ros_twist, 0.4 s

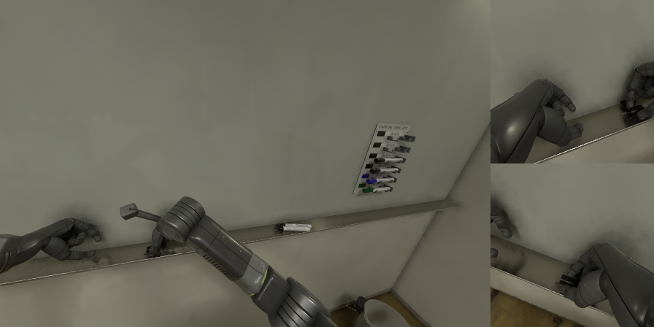R 636 95 821, 1 41 -91, 100 -1 0, 5, tips 15 32 124, 16 59 125, 6 44 70, -10 40 62, -21 39 56. L 638 232 856, 25 -52 -81, -95 1 -30, 12, tips 15 -27 124, 15 -66 125, 7 -44 74, -10 -40 66, -21 -39 59. Base. Head -17 6. Camera 226 -25 1232, 89 -29 -35, -28 -96 8

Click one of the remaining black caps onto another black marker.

right_twist: {linear: {x: -0.007, y: -0.002, z: 0.054}, angular: {x: 0.00, y: -0.46, z: 0.00}}
right_gripper: {position: 0.000}
right_thumb: {thumb_x: 0.000, thumb_y: -0.012, thumb_z: 0.004}
right_index: {index_x: -0.001, index_y: 0.010, index_z: 0.005}
right_middle: {middle_x: 0.000, middle_y: 0.000, middle_z: -0.007}
right_ring: {ring_x: 0.000, ring_y: 0.002, ring_z: -0.005}
right_little: {little_x: -0.002, little_y: 0.001, little_z: -0.002}
left_twist: {linear: {x: 0.000, y: 0.000, z: 0.000}, angular: {x: 0.00, y: 0.00, z: 0.00}}
left_gripper: {position: 0.013}
left_thumb: {thumb_x: 0.000, thumb_y: 0.000, thumb_z: 0.000}
left_index: {index_x: 0.000, index_y: 0.000, index_z: 0.000}
left_middle: {middle_x: 0.000, middle_y: 0.000, middle_z: 0.000}
left_ring: {ring_x: 0.000, ring_y: 0.000, ring_z: 0.000}
left_little: {little_x: 0.000, little_y: 0.000, little_z: 0.000}
cmd_vel: {linear: {x: 0.000, y: 0.000}, angular: {z: 0.000}}
head: {pan: 0.00, tilt: 0.00}
